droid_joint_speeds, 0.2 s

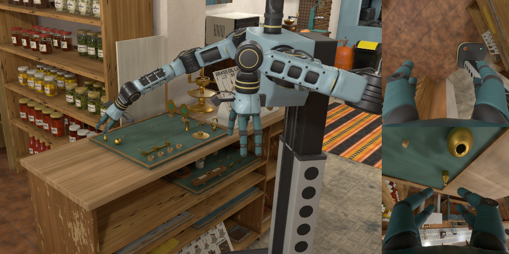R joints 60 40 -79 63 38 -48 -26, 668 -355 79, 57 -23 -79, 37 93 0, 43, tips 19 -29 131, 19 30 131, -19 29 131, -19 -29 131. L joints 93 116 -74 133 -78 105 -72, 263 429 335, 0 0 -100, 0 -100 0, 112, tips 19 66 131, 19 -66 131, -19 -66 131, -19 66 131. Torso joints 781. Base. Camera 552 1350 751, -15 -92 -37, -99 16 1

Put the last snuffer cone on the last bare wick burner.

[-0.06, -0.07, -0.03, -0.10, -0.13, 0.07, 0.08, 0.66, 0.000, 0.017, 0.001, 0.000, -0.020, 0.000, 0.000, -0.014, -0.001, 0.000, 0.014, 0.000, 0.00, 0.00, 0.00, 0.00, 0.00, 0.00, 0.00, 0.00, 0.000, 0.000, 0.000, 0.000, 0.000, 0.000, 0.000, 0.000, 0.000, 0.000, 0.000, 0.000, 0.000, 0.000, 0.000, 0.00]
